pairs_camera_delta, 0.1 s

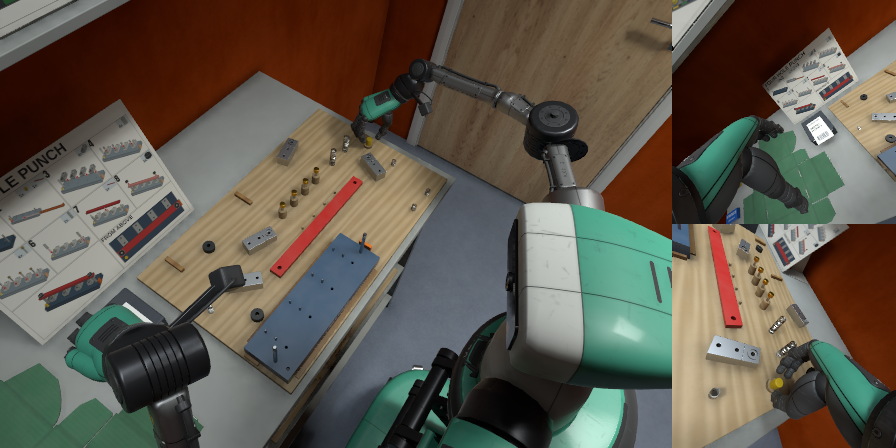R 93 -234 1281, -9 55 83, -98 11 -18, 27, tips 15 26 124, 24 67 125, 6 68 125, -10 40 66, -22 39 60. L -238 160 584, -8 55 83, 83 50 -25, 96, tips 15 12 123, 21 -106 124, 4 -106 125, -13 -107 122, -28 -104 102. Base. Camera 1813, 8 -55 -83

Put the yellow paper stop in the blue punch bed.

R: position x=-1 y=+4 z=+7 grip=+1 thumb thumb_x=+0 thumb_y=+0 thumb_z=+0 index index_x=+0 index_y=+0 index_z=+0 middle middle_x=+0 middle_y=+0 middle_z=+0 little little_x=+0 little_y=+0 little_z=+0 | L: position x=+0 y=+0 z=+0 | base forward=+0 left=+0 turn_left=+0.0
